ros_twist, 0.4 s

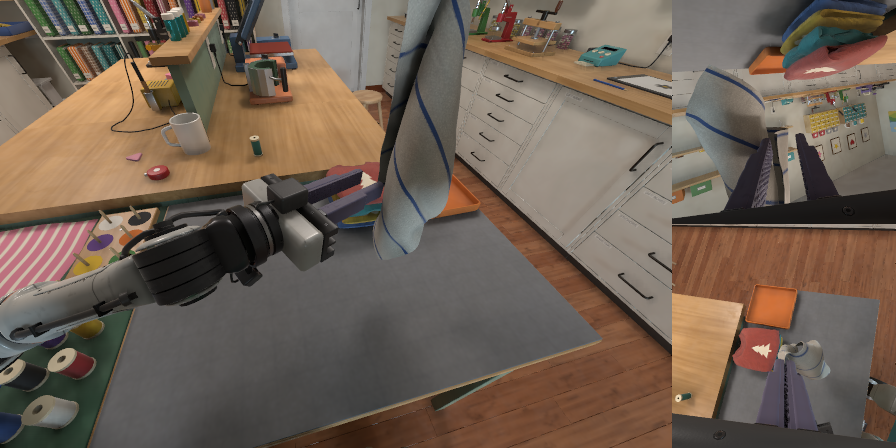R 448 -80 1260, 33 -24 -91, -92 -31 -25, 2. L 461 -44 1026, 67 -73 -14, 74 67 4, 32. Base. Head 0 46. Camera 151 0 1257, 70 0 -72, 0 -100 0

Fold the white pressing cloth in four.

right_twist: {linear: {x: 0.000, y: 0.000, z: 0.000}, angular: {x: 0.00, y: 0.00, z: 0.00}}
right_gripper: {position: 0.000}
left_twist: {linear: {x: 0.010, y: -0.009, z: -0.002}, angular: {x: 0.00, y: 0.00, z: 0.00}}
left_gripper: {position: 0.032}
cmd_vel: {linear: {x: 0.000, y: 0.000}, angular: {z: 0.000}}
head: {pan: 0.00, tilt: 0.00}
